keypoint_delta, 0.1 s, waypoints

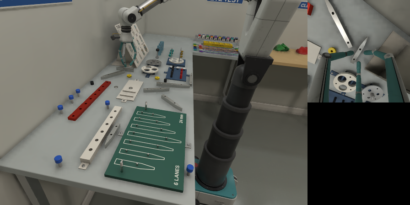R -151 425 1119, 0 100 0, 16 0 99, 38, tips 0 -25 199, 22 13 200, -22 13 200. Base. Camera 473, 4 54 84, 100 -7 0

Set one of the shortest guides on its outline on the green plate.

R503524501500501503498501494t500500500i500499500m501500500
